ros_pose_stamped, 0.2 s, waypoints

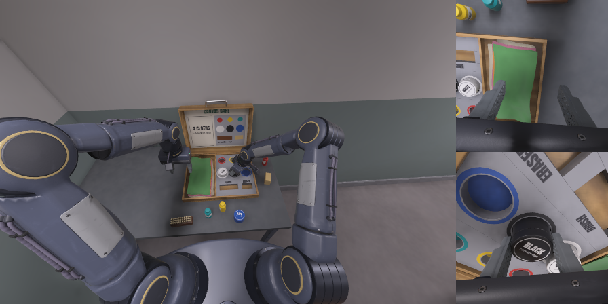R 546 -67 51, 21 27 -94, -79 61 0, 50. L 436 180 233, 1 1 -100, 0 100 1, 69. Base. Head -3 49. Camera 52 -4 781, 66 -3 -75, -5 -100 0
right_pose: {position: {x: 0.5464, y: -0.0671, z: 0.0508}, orientation: {x: -0.436, y: 0.883, z: 0.076, w: 0.155}}
right_gripper: {position: 0.0504}
left_pose: {position: {x: 0.4362, y: 0.1800, z: 0.2329}, orientation: {x: -0.001, y: 1.000, z: 0.003, w: 0.003}}
left_gripper: {position: 0.0686}
base: {forward: 0.0000, left: 0.0000, turn_left: 0.000}
head: {pan: -0.049, tilt: 0.851}

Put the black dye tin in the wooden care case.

right_pose: {position: {x: 0.5461, y: -0.0680, z: 0.0448}, orientation: {x: -0.436, y: 0.883, z: 0.076, w: 0.155}}
right_gripper: {position: 0.0447}
head: {pan: -0.047, tilt: 0.851}
